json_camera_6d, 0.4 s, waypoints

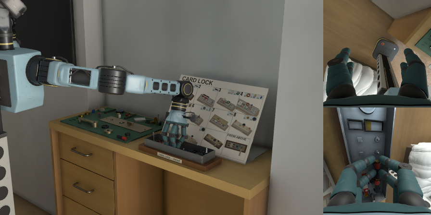R 42 144 1565, -17 98 -4, -60 -14 -79, 6, tips 19 -11 131, 19 11 130, -19 11 131, -19 -9 130. L -744 -201 2006, 0 96 28, 98 5 -17, 112, tips 19 66 131, 19 -66 131, -19 -66 131, -19 66 131. Base. Camera 613, 0 -96 -27
{"right": {"position": [0.042, 0.144, 1.565], "rotation": [0.778, 0.111, -0.618, -0.604, -0.135, -0.785], "gripper": 0.006, "thumb": [0.019, -0.011, 0.131], "index": [0.019, 0.011, 0.130], "middle": [-0.019, 0.011, 0.131], "ring": [-0.019, -0.009, 0.130]}, "left": {"position": [-0.744, -0.201, 2.006], "rotation": [0.173, -0.271, 0.947, 0.985, 0.050, -0.166], "gripper": 0.112, "thumb": [0.019, 0.066, 0.131], "index": [0.019, -0.066, 0.131], "middle": [-0.019, -0.066, 0.131], "ring": [-0.019, 0.066, 0.131]}, "base": [0.000, 0.000, 0.000]}

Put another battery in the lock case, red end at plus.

{"right": {"position": [0.042, 0.145, 1.565], "rotation": [0.778, 0.111, -0.618, -0.604, -0.134, -0.785], "gripper": 0.016, "thumb": [0.019, -0.016, 0.132], "index": [0.019, 0.016, 0.131], "middle": [-0.019, 0.019, 0.132], "ring": [-0.019, -0.020, 0.132]}, "left": {"position": [-0.744, -0.201, 2.006], "rotation": [0.173, -0.271, 0.947, 0.985, 0.050, -0.166], "gripper": 0.112, "thumb": [0.019, 0.066, 0.131], "index": [0.019, -0.066, 0.131], "middle": [-0.019, -0.066, 0.131], "ring": [-0.019, 0.066, 0.131]}, "base": [0.000, 0.000, 0.000]}
